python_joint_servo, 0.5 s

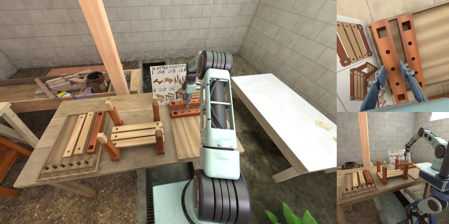R joints 14 60 6 65 -7 54 83, 653 -116 791, 0 0 -100, -100 0 0, 43. Torso joints 324. Base. Camera -3 123 1457, 65 -10 -75, -15 -99 0
arm.servo_j([0.241, 1.055, 0.109, 1.141, -0.122, 0.951, 1.456])
arm.gripper.move(0.043)
torso.move(0.324)
base.move(0.000, 0.000, 0.000)

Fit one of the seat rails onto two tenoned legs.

arm.servo_j([0.128, 0.903, 0.132, 1.165, -0.121, 1.082, 1.468])
arm.gripper.move(0.034)
